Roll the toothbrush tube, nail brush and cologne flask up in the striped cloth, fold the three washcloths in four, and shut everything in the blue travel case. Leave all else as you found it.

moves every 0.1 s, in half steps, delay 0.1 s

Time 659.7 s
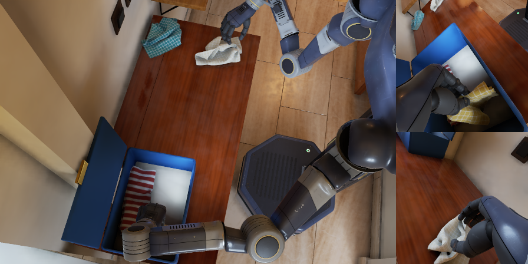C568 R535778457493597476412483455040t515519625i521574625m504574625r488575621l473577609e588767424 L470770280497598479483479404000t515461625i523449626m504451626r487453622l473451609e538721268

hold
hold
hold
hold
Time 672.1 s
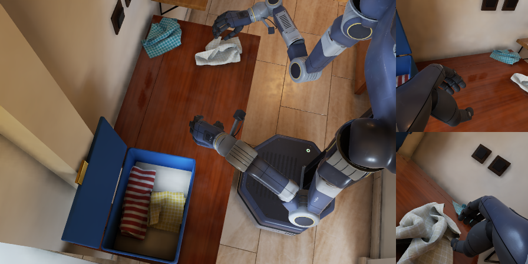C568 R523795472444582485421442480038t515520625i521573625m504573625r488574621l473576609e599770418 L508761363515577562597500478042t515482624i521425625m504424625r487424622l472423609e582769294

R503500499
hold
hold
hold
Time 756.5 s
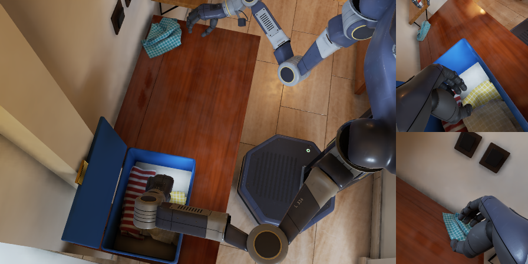C568 R498776463457588482410457504040t515519624i521574625m504575625r488575622l472577609e586766415 L474774304498599488482488402028t515475624i521432625m504432625r488431622l472429609e539709263

L509444500
L506446501498500499500
L504468500
L504490502
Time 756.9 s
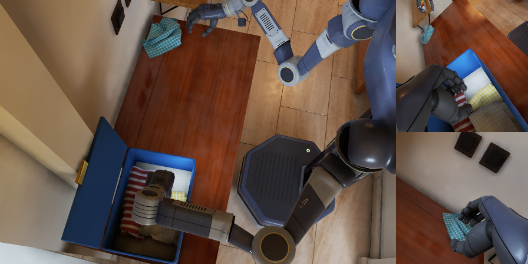C568 R498776463457588482410457504040t515519624i521574625m504575625r488575622l472577609e585766415 L475762304498599486482486403028t515475624i521432625m504432625r488431622l472429609e540701261

L502498501
hold
hold
Le498518504
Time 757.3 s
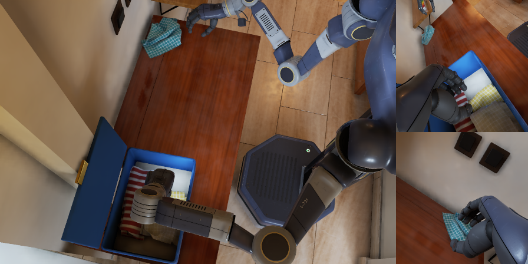C568 R498776463457588482410457504040t515519624i521574625m504575625r488575622l472577609e585766415 L475761304498599486482486403028t515475624i521432625m504432625r488431622l472429609e540701261

Le500536504
Le499546508
Le499552513
Le497550516
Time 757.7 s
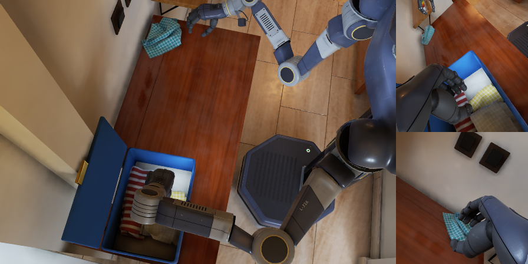C568 R498776463457588482410457504040t515519624i521574625m504575625r488575622l472577609e585766415 L476761304498599486482486403028t515475624i521432625m504432625r488431622l472429609e540708261

Le496546518
Lt500502500i500497500m500498500r500498500l500498500e497546521
R499502502502506501500 L509496515501492498500t500506500i500494500m500494500r500494500l500494500
R496508500503512499500 L515492529502482495500i500494500
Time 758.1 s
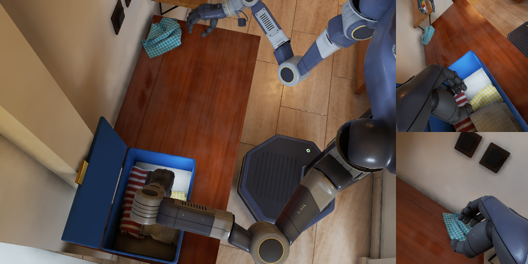C568 R498776463457588482410457504040t515519624i521574625m504575625r488575622l472577609e586766415 L476761304498599487482486402029t515475624i521432625m504431625r488431622l472429609e540718265

R494512499503516499500 L519490535505476494500
R493510501503516499500 L520490538508476493500
R493510501503516499500 L519490540508476493500
R493512501503516499500 L519490540506476492500
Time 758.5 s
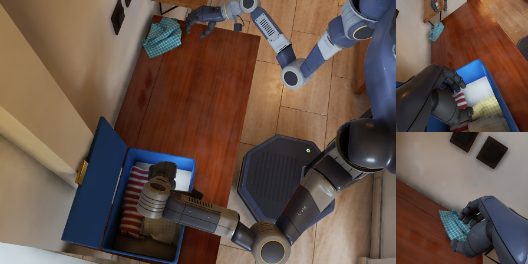C568 R496778464456589489411457513040t515519624i521574625m504575625r488575622l472577609e589767413 L479759311505599490498490400040t515480624i521426625m504426625r488425622l472423609e542722264

R491512500503516499500 L520490538505476494500
R492510499504516500500 L520490538505476494500
R494512499504516500500 L520490538508476493500
R493510501503516499500 L520490538508476493500
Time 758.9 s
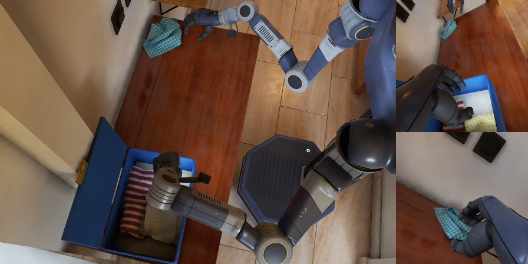C568 R494780464456590496412458523040t515519624i521574625m504575625r488575622l472577609e592768411 L483757320512599496516494401040t515480624i521426625m504426625r488425622l472423609e545726264

R491510500503516499500 L520492538505476494500
R491512500503516499500 L518492537505476494500
R493512501503516499500 L519492540508476493500
R493510501503516499500 L520490538506478492500
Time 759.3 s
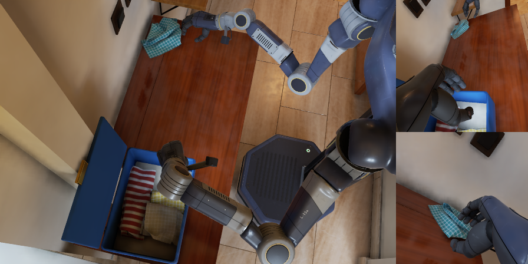C568 R492783464456590504416458533040t515519624i521574625m504575625r488575622l472577609e594769409 L488756329517598504534498406040t515480624i521426625m504426625r488425622l472423609e547730264

R491510500504516500500 L520490538506478492500
R492510499504516500500 L520492538508476493500e507508499
R492512499503516499500 L521496531508476493500e514514498
R491510500502516501500 L521500523510476492500e522524501
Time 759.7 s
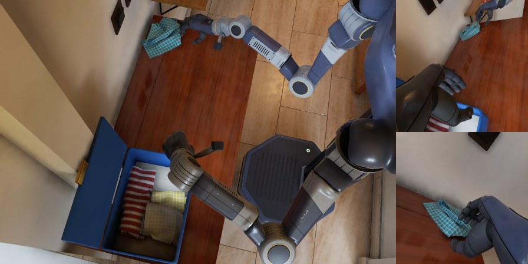C568 R490786465458590512420457542040t515519624i521574625m504575625r488575622l472577609e595769406 L492754337522597512550500414040t515480624i521426625m504426625r488425622l472423609e549733264

R493510501503516499500 L520506520515474491500e528530502
R492512499503516499500 L522508519516476490500
R491510500504516500500 L522506519514476489500
R491510500503516499500 L520506518513476491500
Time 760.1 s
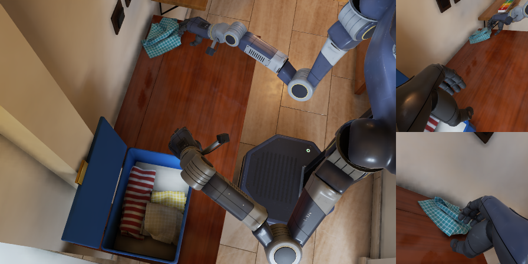C568 R487788465460590518426456551040t515519624i521574625m504575625r488575622l472577609e592767401 L496755342525593526566503425040t515480624i521426625m504426625r488425622l472423609e555739264

R491510500503516499500 L520508518513476491500
R491510500503516499500 L522508519513474491500
R493510501503516499500e464468459 L522508519515474491500
R493510501504516500500e461462456 L522508519515476491500
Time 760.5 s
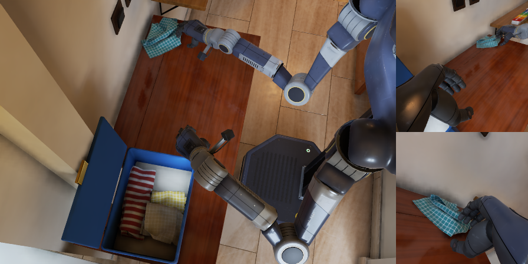C568 R485791465463589525432456559040t515519624i521574625m504575625r488575622l472577609e587763395 L500756347526588541580505440040t515480624i521426625m504426625r488425622l472423609e563746266

R493512501505516498500e460460462 L521508521513476491500
R491512500503516497500e458458468 L521508521513476491500
R492512499503516499500e461462474 L522508519513476491500
R492510499503516499500e469470486 L524508520514476489500
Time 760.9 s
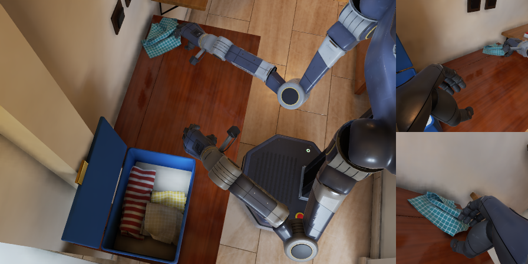C568 R483794465467589532440455566040t515519624i521574625m504575625r488575622l472577609e578754386 L505758352523580555590504457040t515480624i521426625m504426625r488425622l472423609e572754270

R489508500503516499500e479486502 L524506520514476489500
R490508502503516499500e489502515 L522506519513476491500
R496506505504512500500e495506515 L516506514509484495500
L507502508503494497500
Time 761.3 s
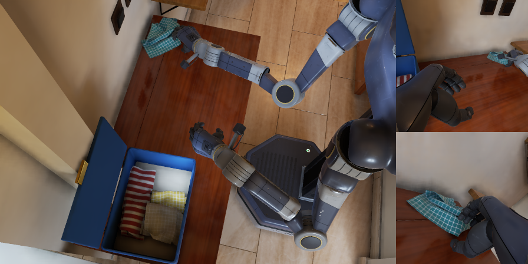C568 R480796465472589537448454572040t515519624i521574625m504575625r488575622l472577609e574751385 L509760356517572567597500475040t515480624i521426625m504426625r488425622l472423609e583762278

R504498502500500500500
hold
hold
R499504506502498501500
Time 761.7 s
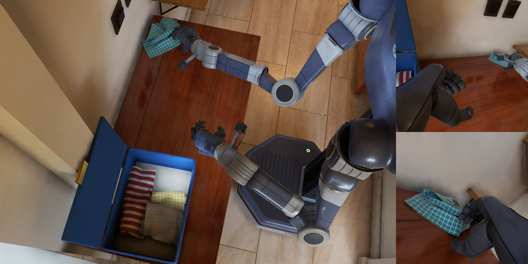C568 R480796465473588538449453572040t515519624i521574625m504575625r488575622l472577609e573751386 L510760357516571569597499478040t515480624i521426625m504426625r488425622l472423609e585764280

R499510513501496503500 L504498502
R498512514501494503500
R497510512503494503500
R497510512504494502500
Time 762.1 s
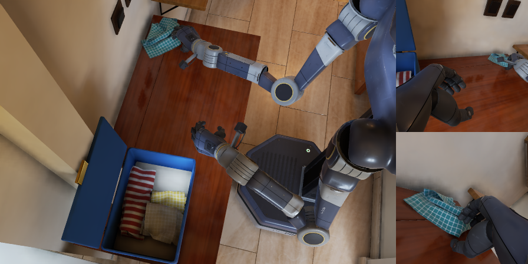C568 R479798467471588538448452570040t515519624i521574625m504575625r488575622l472577609e574752388 L510760357516571569597499477040t515480624i521426625m504426625r488425622l472423609e585764280

R498510510502494501500
R499504506
R503504503
Rt499499500
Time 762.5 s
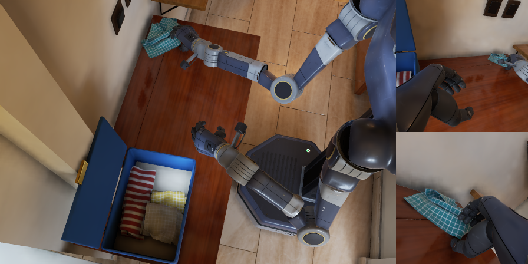C568 R478800469469587539446450568039t516520624i521574625m504575625r488575622l472577609e574754391 L510760357516571569597499477040t515480624i521426625m504426625r488425622l472423609e585763280

hold
hold
R499502508t499498501
R494502513
R493502515t499497501
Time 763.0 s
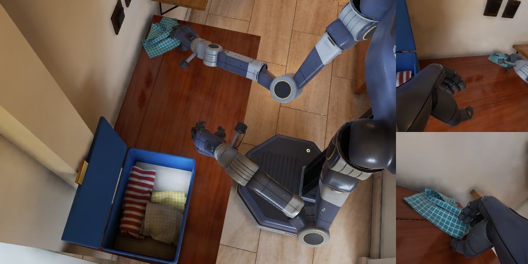C568 R478800470469587538446450568039t515521624i521574625m504575625r488575622l472577609e573754391 L510760357516571569597499477040t515480624i521426625m504426625r488425622l472423609e585763280

R492504514
R492504514
R493504515t500496500
Rt501496500
